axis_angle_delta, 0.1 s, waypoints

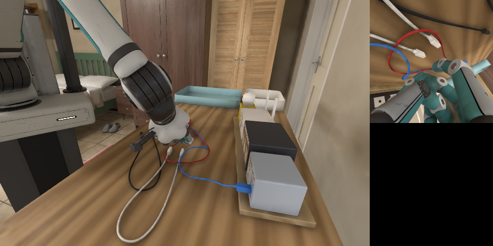R 428 397 905, -42 51 -75, -46 59 66, 23, tips 0 32 89, 16 -5 147, -3 -10 124, 8 -13 107, -16 -5 147. Base. Camera 833 140 1162, -75 52 -40, 57 82 1

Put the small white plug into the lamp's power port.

position: 0.0 0.1 -0.5; rotation: 0.14 0.03 0.99 4.5; gripper: 3.1; thumb: 0.0 -0.4 1.0; index: 0.1 0.0 -0.1; middle: -0.9 -0.6 -1.5; ring: 0.4 -0.3 -1.4; little: -0.1 0.0 0.0
base: 0.0 0.1 0.0
